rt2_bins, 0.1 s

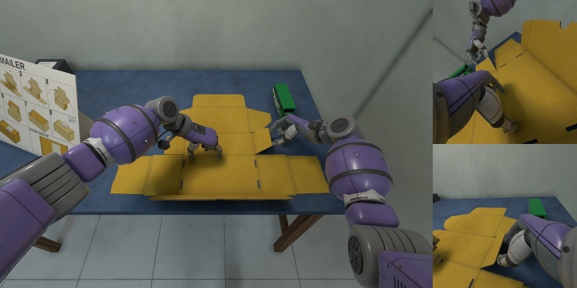R 586 -187 44, 0 64 -77, 100 0 0, 18, tips 15 23 125, 15 70 126, 7 43 74, -10 41 66. L 529 33 17, 0 0 -100, -10 99 0, 50, tips 16 -3 125, 15 -91 126, 6 -44 74, -10 -40 66. Base. Head 0 52. Camera 134 0 583, 62 0 -79, 0 -100 0

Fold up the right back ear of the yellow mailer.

0 128 134 131 118 128 128 207 128 128 128 128 128 128 128 128 128 128 128 128 128 128 128 128 128 128 162 129 128 128 128 128 128 128 128 128 128 128 128 128 128 128 128 128
